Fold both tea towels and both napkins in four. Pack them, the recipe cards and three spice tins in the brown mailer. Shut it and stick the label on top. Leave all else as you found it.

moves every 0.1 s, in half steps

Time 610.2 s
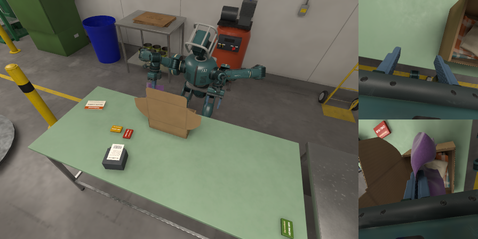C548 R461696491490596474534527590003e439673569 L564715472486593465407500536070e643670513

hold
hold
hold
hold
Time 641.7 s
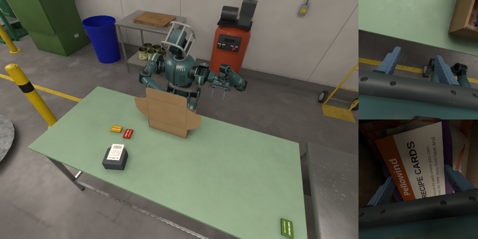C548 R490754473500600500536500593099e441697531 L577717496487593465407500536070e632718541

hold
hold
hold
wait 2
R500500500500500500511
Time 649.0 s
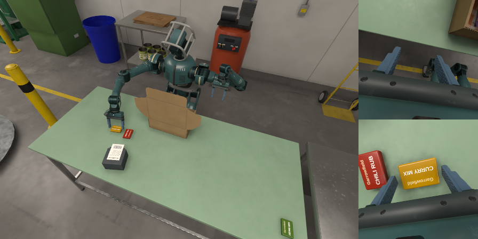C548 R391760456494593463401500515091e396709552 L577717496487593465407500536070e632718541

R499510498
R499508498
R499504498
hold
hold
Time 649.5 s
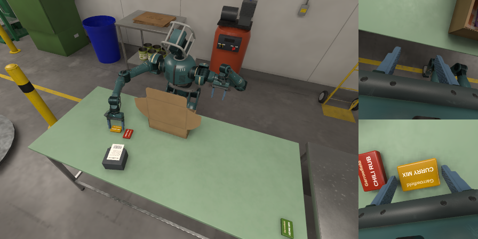C548 R391761456494593463401500515091e396710552 L577717496487593465407500536070e632718541

R500500500500500500460
R500500500500500500460
R500500500500500500460
R500500500500500500490
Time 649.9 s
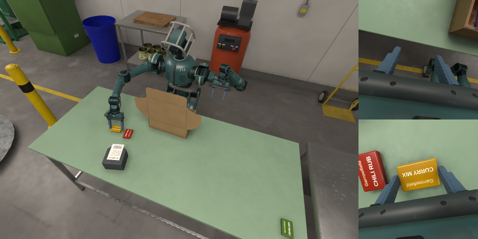C548 R391761456494593463401500515079e396710552 L577717496487593465407500536070e632718541

R500500500500500500490
R500500500500500500490
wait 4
R500478506
R499456515
R504434528500504500500
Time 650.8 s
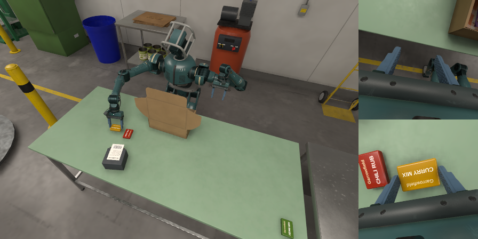C548 R391757457494593463401500515079e395708553 L577717496487593465407500536070e632718541

R513430544500506500500
R521426560500508500500
R527430571501508497500
R532438578501508497500
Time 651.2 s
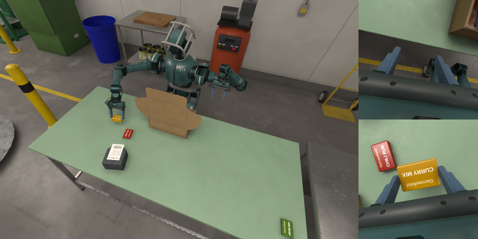C548 R394742468492592462402500521079e388701563 L577717496487593465407500536070e632718541

R534448579502508499500
R537458574502508499500
R542466566502508499500
R560472555502508499500e495476521
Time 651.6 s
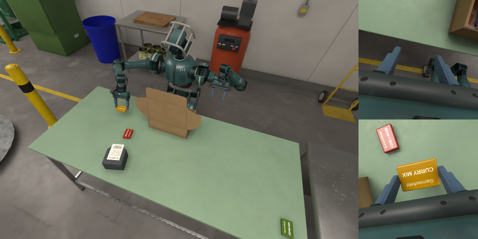C548 R402732483490592463404500526079e382698573 L577717496487593465407500536070e632718541

R580474548502508499500
R600478537502508499500
R607482526502508499500
R605486510502508499500
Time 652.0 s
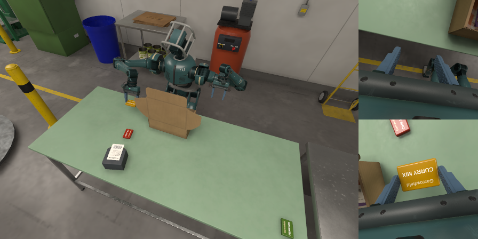C548 R421727491488592464405500532079e385692571 L577717496487593465407500536070e632718541

R601490496502508499500
R594496484
R590500473
R591502464500500500500
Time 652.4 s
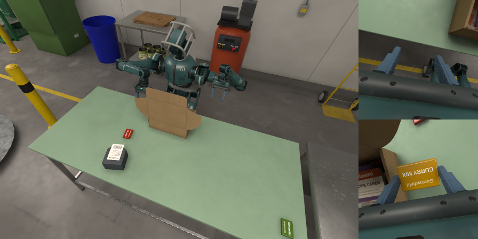C548 R441726488487593465407500536079e394688559 L577717496487593465407500536070e632718541

R594504461
R595504458e574484440
R594506459
R588506461
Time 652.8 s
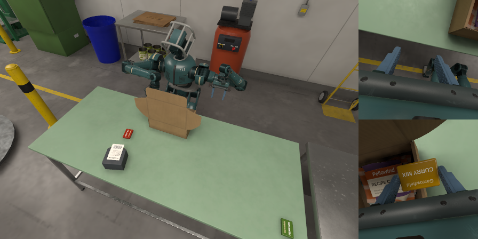C548 R460727480487593465407500536079e409685546 L577717496487593465407500536070e632718541

R580514463
R569530461
R558550459
R541566465
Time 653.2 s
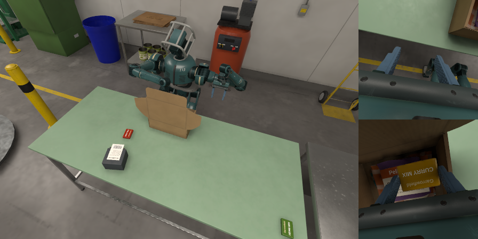C548 R476733472487593465407500536079e424688538 L577717496487593465407500536070e632718541

R523570475
R510560486
R502544493
R502524499
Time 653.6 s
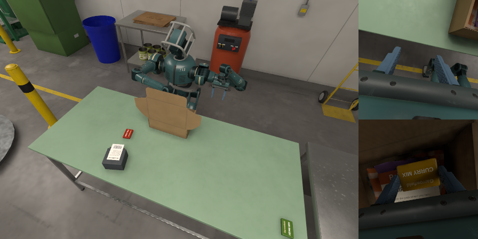C548 R479745469487593465407500536079e427694535 L577717496487593465407500536070e632718541

hold
hold
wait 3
R500504500
R500510500
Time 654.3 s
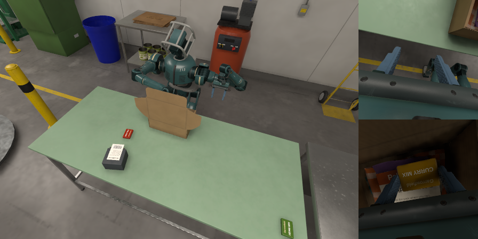C548 R479746469487593465407500535079e427695535 L577717496487593465407500536070e632718541

R500512500
R500510500
R500508500
R500510500
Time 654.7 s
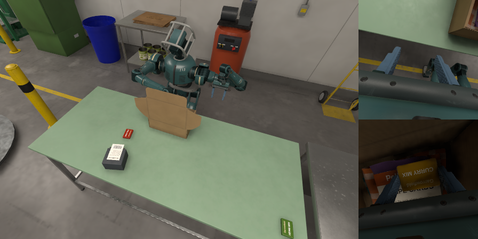C548 R479749469487593465407500535079e427696534 L577717496487593465407500536070e632718541

R500508500
R500508500
R500508500
R500508500
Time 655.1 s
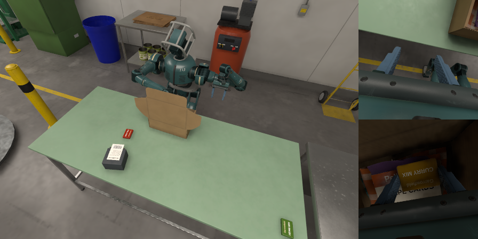C548 R479750469487593465406500535079e426697534 L577717496487593465407500536070e632718541

R500500500
hold
hold
R500500500
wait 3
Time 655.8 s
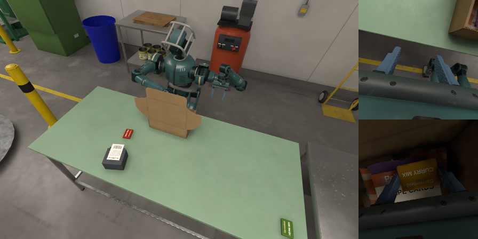C548 R479750469487593465407500535079e426697534 L577717496487593465407500536070e632718541

R500500500500500500512
hold
R499500498501500502500
hold
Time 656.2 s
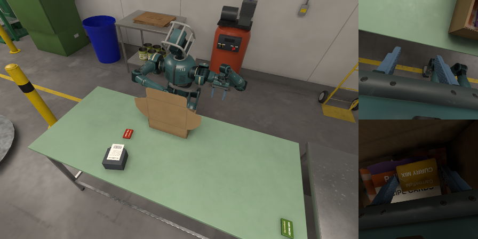C548 R479750469486593465406499535091e427697534 L577717496487593465407500536070e632718541

R500500500
hold
hold
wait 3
R501478502
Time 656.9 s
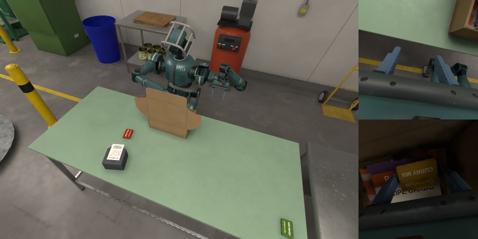C548 R479750469486593465406499535091e427697534 L577717496487593465407500536070e632718541

R501452508
R494422519
R487410528500500500485
R473416533
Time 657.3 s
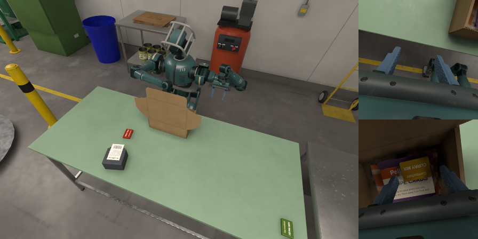C548 R477734473486593465407500536081e425689537 L577717496487593465407500536070e632718541

R459438534
R442464533
R428482536
R413490537
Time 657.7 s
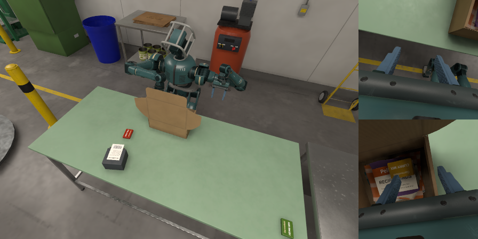C548 R464727480486593465407500535076e414685543 L577717496486593465407500536070e632718542

R402494541
R398496540
R396496541
R400498535
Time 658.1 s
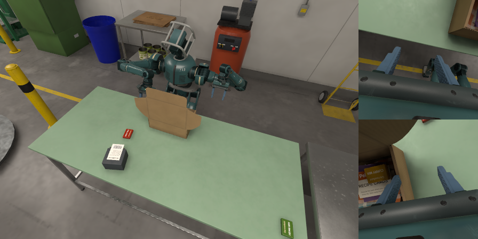C548 R443726488486592465407500536076e397687556 L577717496486593465407500536070e632718542

R406500529500498500500
R406504516500494500500
R401508503500492500500
R396514488500490500500
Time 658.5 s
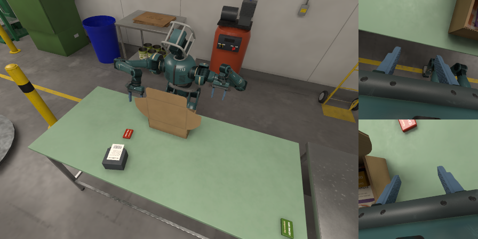C548 R422727490488593464405500531076e386692568 L577717496486593465407500536070e632718542

R395520473500488500500
R403524460500488500500
R418528446500490500500e500514494
R443532433498488501500
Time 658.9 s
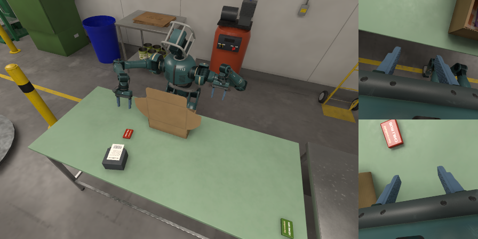C548 R403732482492593464403500523076e383697572 L577717496487593465407500536070e632718542

R464536422499486503500
R479544410499484503500
R491550403498484501500
R508550414498486501500
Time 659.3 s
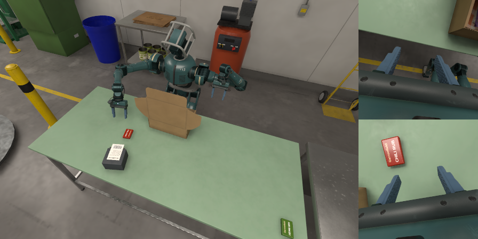C548 R399742464495593463401500512076e390701560 L577717496487593465407500536070e632718542

R526544429498490501500
R545536442
R559532450
R557522463
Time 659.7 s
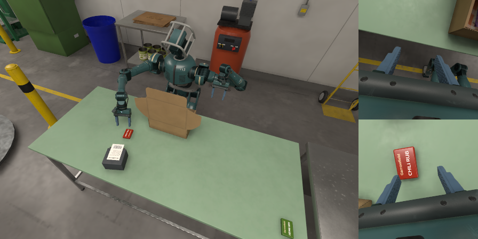C548 R409750453497593463400500509076e399704549 L577717496487593465407500536070e632718542

R546516473
R525506487
R511502494
hold
hold
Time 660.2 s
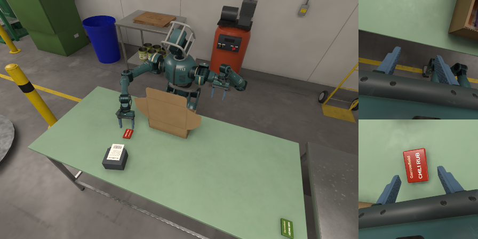C548 R413751450496593462400500509076e404705545 L577717496487593465407500536070e632718542

R502518489500502500496
R503534480500506500500
R502532482
hold
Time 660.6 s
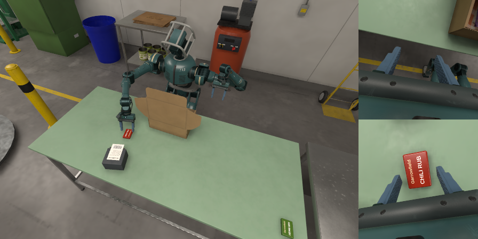C548 R414756447495593463401500512072e407707543 L577717496487593465407500536070e632718542

hold
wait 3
R500502500
R501506497
R501510496
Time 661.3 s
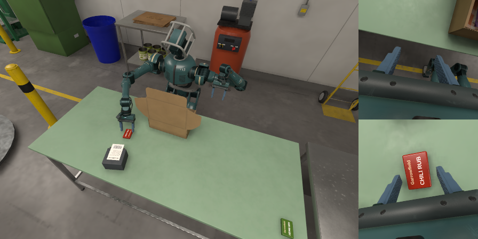C548 R414757447495593462401500512072e407708543 L577717496487593465407500536070e632718542

R501512496
R499512496
R499512496
R499512496
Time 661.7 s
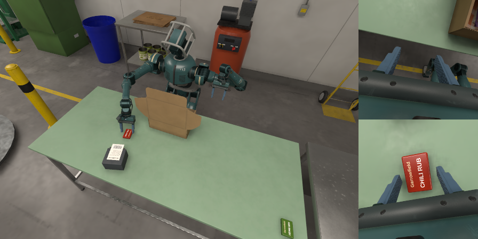C548 R414759446495593462401500512072e408709542 L577717496487593465407500536070e632718542

R501510497
R501508497
R499506498
hold
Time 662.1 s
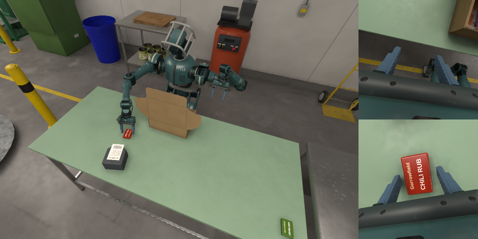C548 R414761446495593463401500512072e409710541 L577717496487593465407500536070e632718542

hold
hold
R500498500500502500460
R500500500500502500460
R502500499500500500460
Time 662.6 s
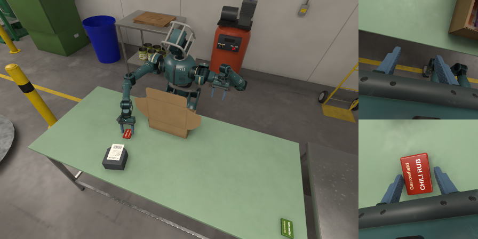C548 R413761446495593463401500512059e409710541 L577717496487593465407500536070e632718542

R500500500500498500460
R500500500500500500490
R500500500500500500490
R500500500500500500490
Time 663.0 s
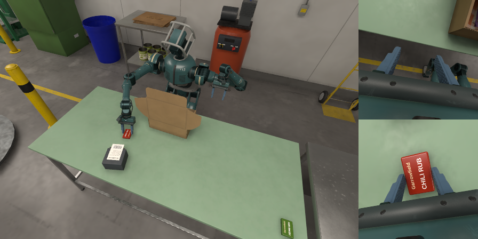C548 R414761446495593463401500512054e409710541 L577717496487593465407500536070e632718542

hold
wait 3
R494480506
R484458516
R465442533
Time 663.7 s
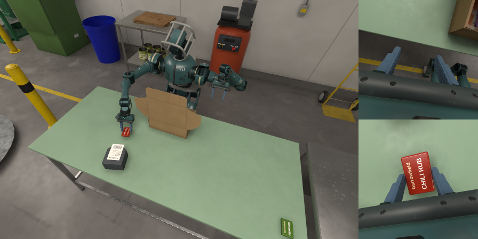C548 R411756448495593462401500512054e407708543 L577717496487593465407500536070e632718542

R450444551
R446446564
R455452571502502499500
R471450580502506499500
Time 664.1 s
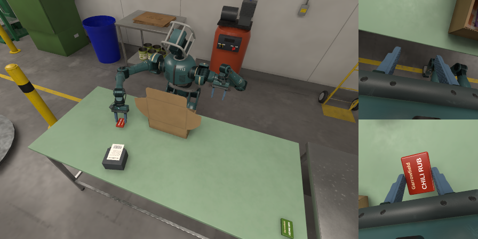C548 R401745461495593463401500513054e394703554 L577717496486593465407500536070e632718542

R488448587502510499500
R504450590502512499500
R517454590502512499500
R531460582502512499500e474476554
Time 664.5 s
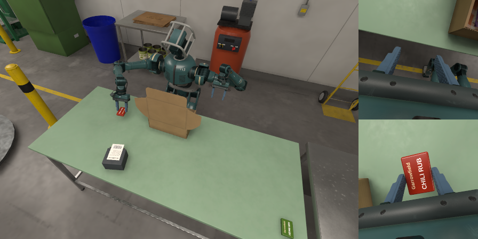C548 R402734479492592463402500521054e385699568 L577717496487593465407500536070e632718542

R548466570502512499500
R570472556502512499500
R591476542502512499500
R604478529502512499500
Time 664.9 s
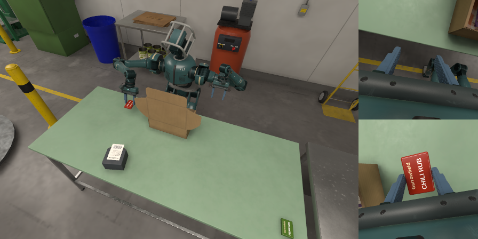C548 R417728490489593464405500530054e383694573 L577717496487593465407500536070e632718542

R610482518502510499500
R604490506500508500500
R597496493500508500500
R594500484e553476441
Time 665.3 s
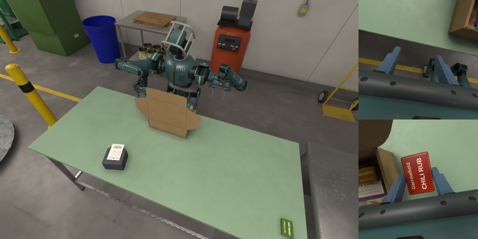C548 R439726490486593465407500536054e391689562 L577717496487593465407500536070e632718542

R596500477
R597502474
R598502470
R601504467
